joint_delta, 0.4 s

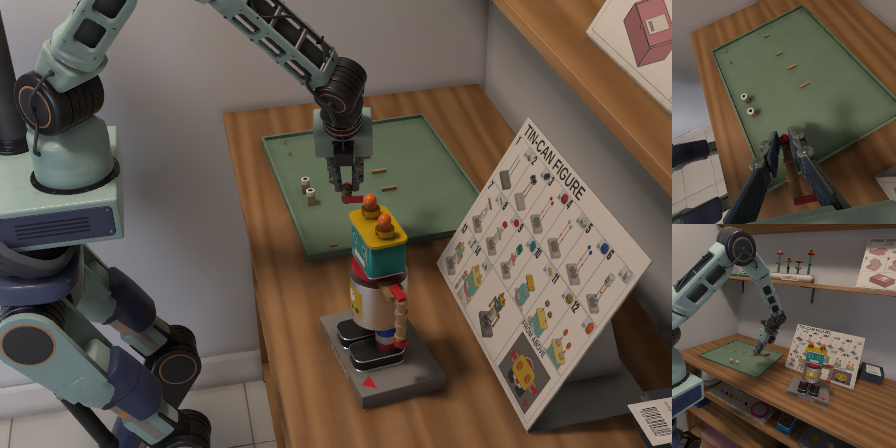R joints 45 35 29 109 18 45 -112, 490 -40 115, 10 48 -87, 98 -20 0, 17. Torso joints 344. Base. Camera 222 -1551 1012, 14 83 -54, 98 -18 -4

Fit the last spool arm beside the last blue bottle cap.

R398418402513419477705483 B500500500
